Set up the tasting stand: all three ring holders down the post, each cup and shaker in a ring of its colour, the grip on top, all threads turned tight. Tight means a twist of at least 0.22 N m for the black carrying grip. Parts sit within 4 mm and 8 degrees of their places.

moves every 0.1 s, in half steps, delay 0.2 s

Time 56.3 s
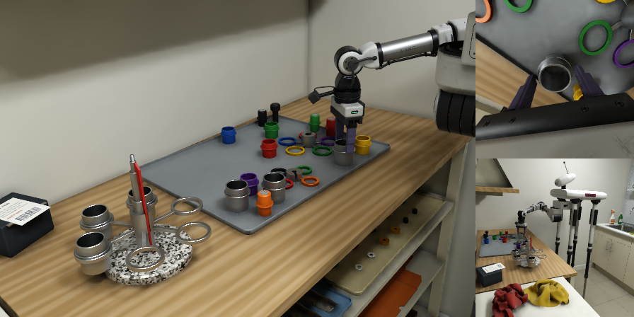C525 R568625527500600500486500599066e655548513

hold
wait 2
R497474498
R492446494
R476434479
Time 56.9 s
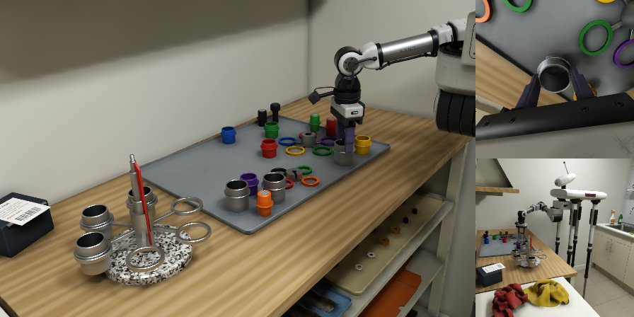C525 R568625527500600500486500599050e655548513

R456440463
R432454447
R417466437e422478538
R409478431500498500500e409510551
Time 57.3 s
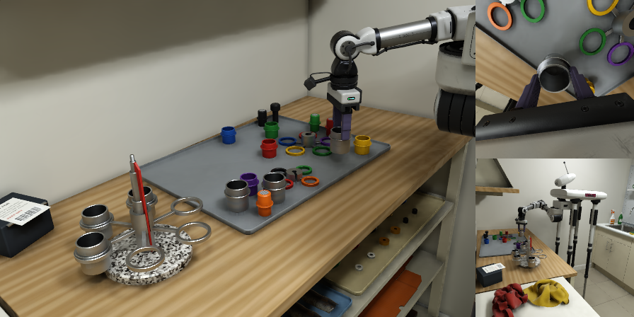C525 R563613523500600500486500599050e652542513

R408484430e402516550
R408488430
R408488430
R407490427
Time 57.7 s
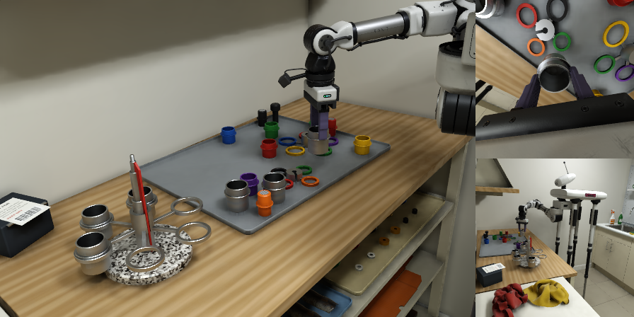C525 R545608509500600500485500599050e634541523

R406488429e381508518
R408488430e379524514
R408488430e381514503
R406488429499500502500
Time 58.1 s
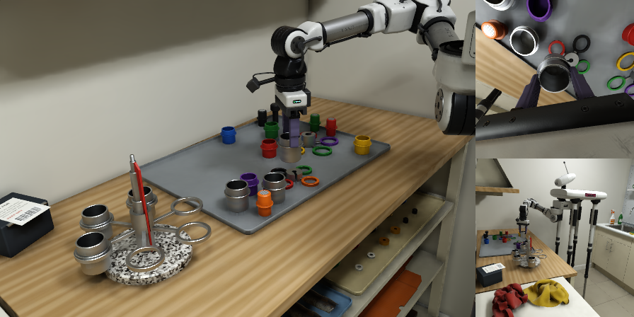C525 R525605494501600500485500599050e609539527

R407488427
R409488428
R408488430
R408488430
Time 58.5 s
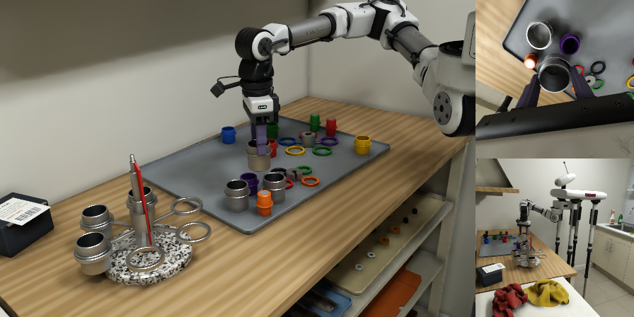C525 R508603481500600500485500599050e584540525

R410488429
R418490436
R428490443499500502500
R441496456
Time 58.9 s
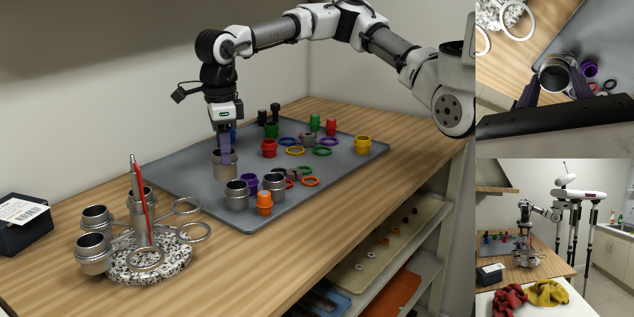C525 R487601464500600500485500599050e561538516

R452500464
R463506473
R472510478
R480514484
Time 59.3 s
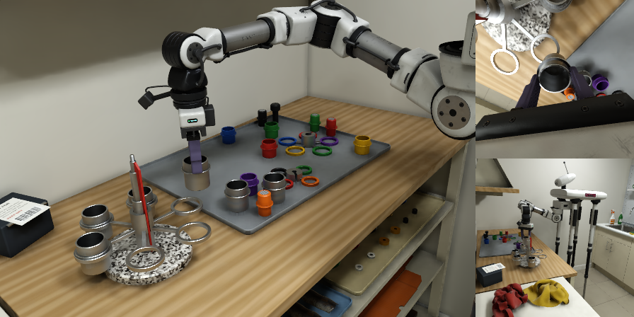C525 R474600454500600500485500599050e548539507

R486516489
R491518495
R496516499
hold
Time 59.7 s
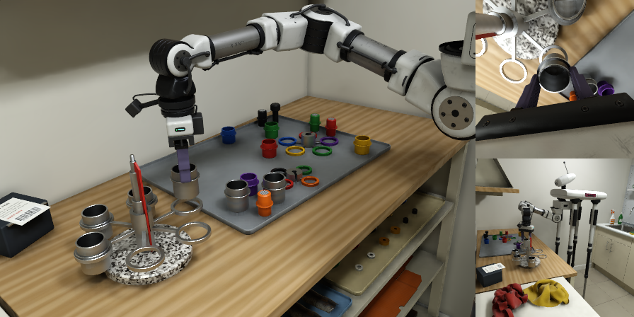C525 R469603450500600500485500599050e543541503

R501502498
hold
hold
R500506500
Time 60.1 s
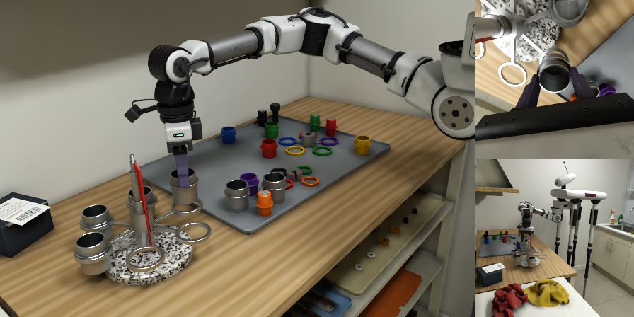C525 R469605450500600500485500599050e542542503

R501514498
R501518498
R500518500
R500518500
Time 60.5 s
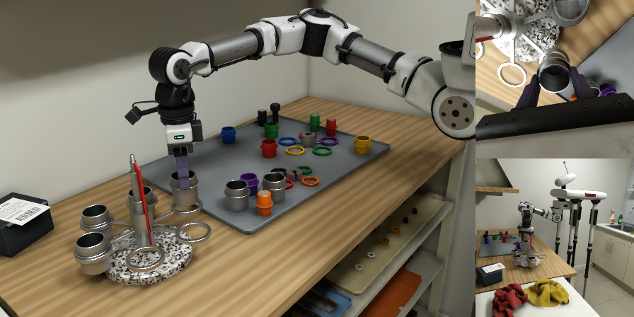C525 R469606450500600500485500599050e542543503

R500518500
R500512500
hold
hold
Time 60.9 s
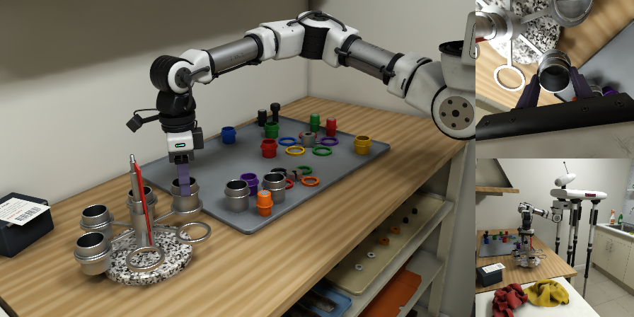C525 R469610450500600500485500599050e542544503

hold
R500514500
R500530500
R500534500
R500528500500500500514
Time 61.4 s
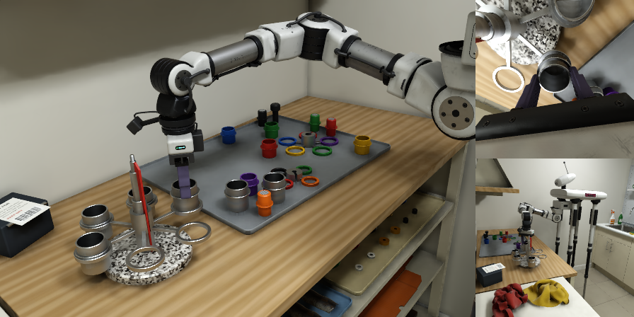C525 R469611450500600500485500599050e542545503

R500518500
R500508500
R500502500
hold
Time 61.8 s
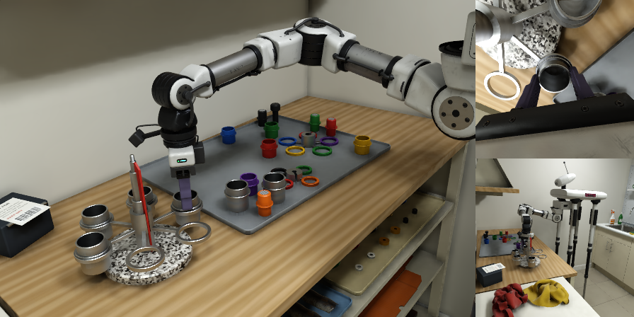C525 R469618450500600500485500599050e541548504

hold
hold
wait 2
R500478500
R503460502
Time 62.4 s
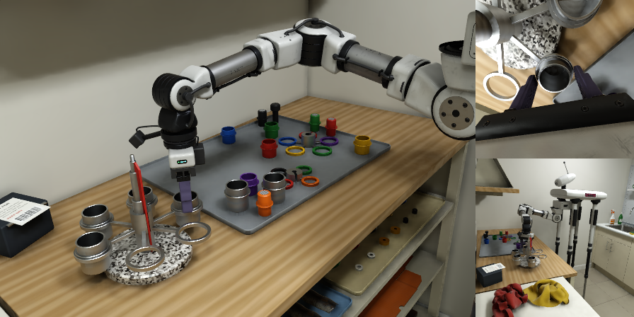C525 R469618450500600500485500599064e541548504

R516458515
R531470529500496500500
R550490547500488500500
R564510558500480500504
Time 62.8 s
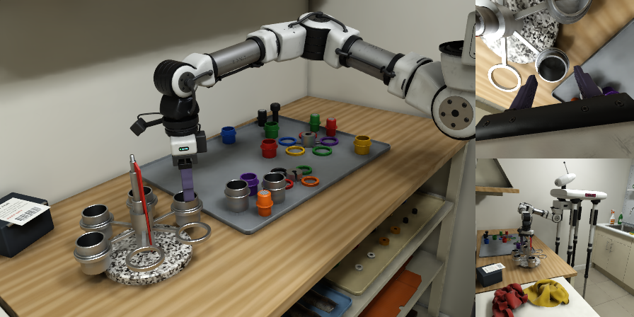C525 R471611452500600500485500599064e543545505

R569522564501474498500
R567524563501474498500
R559524557500478500500
R551520548500484500500
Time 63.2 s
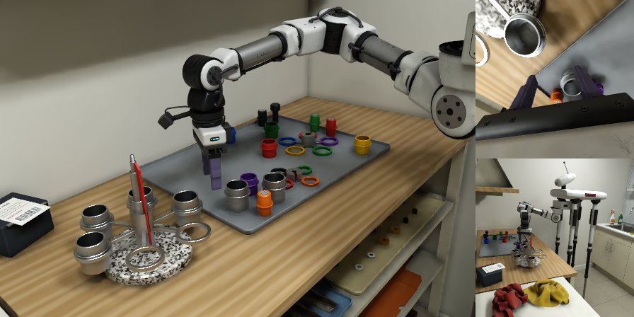C525 R484613464500600500470500595065e556544514

R538514535501490498500
R527510524
R513506513
R503502505500500500500
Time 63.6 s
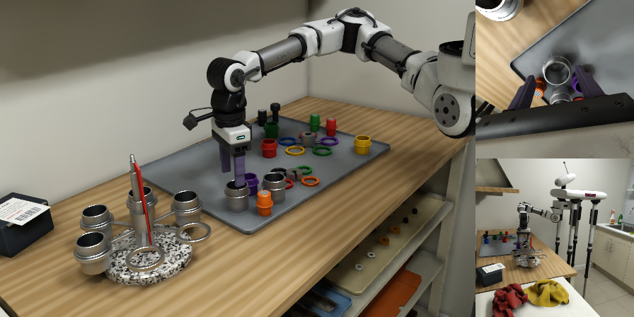C525 R494617473500600500460500592068e568546522

R500500500
hold
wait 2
R500518500
R503534500
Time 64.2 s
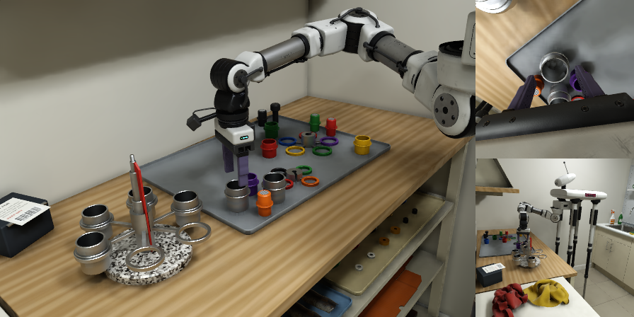C525 R495617474500600500460500592068e570546523

R503538500
R500530500500500500471
R498518499
R500510500
